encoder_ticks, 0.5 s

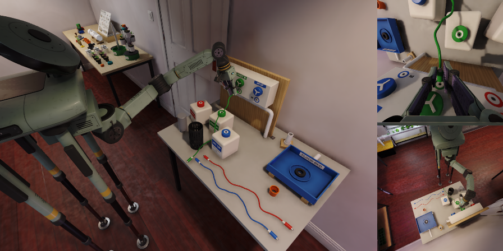R joints -29 98 63 60 92 96 135, 910 -53 275, 27 -26 -93, -18 93 -31, 13. Torso joints 615. Base. Camera 316 -769 864, 29 68 -67, 89 -45 -7
1716,3163,2760,2730,3099,3142,3579,13,615,0,0,2048

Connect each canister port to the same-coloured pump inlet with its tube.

1738,3171,2766,2678,3104,3136,3609,0,615,0,0,2048
